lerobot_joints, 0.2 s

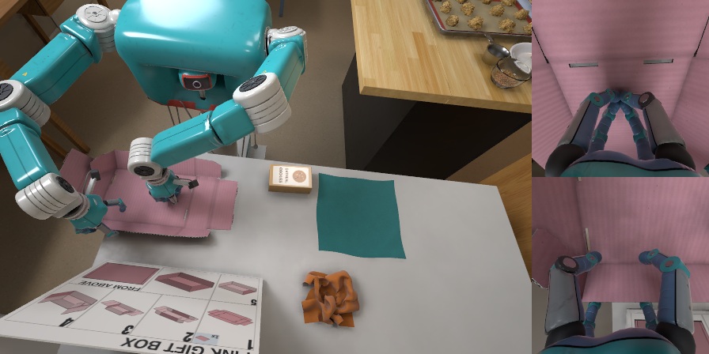R joints 88 36 -66 68 91 -98 2, 556 -154 803, -12 -1 -99, 67 74 -8, 71, tips 0 -42 123, 41 0 123, 0 42 123, -42 0 123. L joints 115 22 -105 84 -66 63 121, 456 -15 775, 1 0 -100, 71 71 1, 3, tips 0 8 123, 8 0 123, 0 -8 123, -8 0 123. Torso joints 278. Base. Camera 726 267 1488, -47 -1 -88, -13 99 5
{"right_j1.pos": 88.1, "right_j2.pos": 36.4, "right_j3.pos": -66.2, "right_j4.pos": 68.1, "right_j5.pos": 90.7, "right_j6.pos": -98.2, "right_j7.pos": 2.0, "right_grip.pos": 56, "right_thumb_x.pos": 0.0, "right_thumb_y.pos": -41.8, "right_thumb_z.pos": 123.2, "right_index_x.pos": 41.3, "right_index_y.pos": 0.0, "right_index_z.pos": 123.0, "right_middle_x.pos": 0.0, "right_middle_y.pos": 42.2, "right_middle_z.pos": 123.0, "right_ring_x.pos": -42.1, "right_ring_y.pos": 0.0, "right_ring_z.pos": 123.2, "left_j1.pos": 115.5, "left_j2.pos": 21.8, "left_j3.pos": -104.5, "left_j4.pos": 83.8, "left_j5.pos": -65.6, "left_j6.pos": 63.1, "left_j7.pos": 120.7, "left_grip.pos": 3, "left_thumb_x.pos": 0.0, "left_thumb_y.pos": 8.1, "left_thumb_z.pos": 123.3, "left_index_x.pos": 8.3, "left_index_y.pos": 0.0, "left_index_z.pos": 123.2, "left_middle_x.pos": 0.0, "left_middle_y.pos": -8.4, "left_middle_z.pos": 123.3, "left_ring_x.pos": -8.3, "left_ring_y.pos": 0.0, "left_ring_z.pos": 123.2, "t1.pos": 278.4, "forward.pos": 0.0, "left.pos": 0.0, "turn_left.pos": 0.0}

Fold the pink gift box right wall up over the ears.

{"right_j1.pos": 87.9, "right_j2.pos": 37.9, "right_j3.pos": -65.8, "right_j4.pos": 71.6, "right_j5.pos": 90.5, "right_j6.pos": -97.8, "right_j7.pos": 3.9, "right_grip.pos": 55, "right_thumb_x.pos": 0.0, "right_thumb_y.pos": -41.6, "right_thumb_z.pos": 123.2, "right_index_x.pos": 41.7, "right_index_y.pos": 0.0, "right_index_z.pos": 123.0, "right_middle_x.pos": 0.0, "right_middle_y.pos": 41.9, "right_middle_z.pos": 123.0, "right_ring_x.pos": -41.1, "right_ring_y.pos": 0.0, "right_ring_z.pos": 123.2, "left_j1.pos": 114.3, "left_j2.pos": 20.9, "left_j3.pos": -105.5, "left_j4.pos": 83.4, "left_j5.pos": -66.3, "left_j6.pos": 62.3, "left_j7.pos": 120.8, "left_grip.pos": 5, "left_thumb_x.pos": 0.0, "left_thumb_y.pos": 6.3, "left_thumb_z.pos": 123.2, "left_index_x.pos": 12.2, "left_index_y.pos": 0.0, "left_index_z.pos": 125.1, "left_middle_x.pos": 0.0, "left_middle_y.pos": -12.5, "left_middle_z.pos": 126.2, "left_ring_x.pos": -7.4, "left_ring_y.pos": 0.0, "left_ring_z.pos": 123.1, "t1.pos": 277.6, "forward.pos": 0.2, "left.pos": 0.0, "turn_left.pos": 0.0}
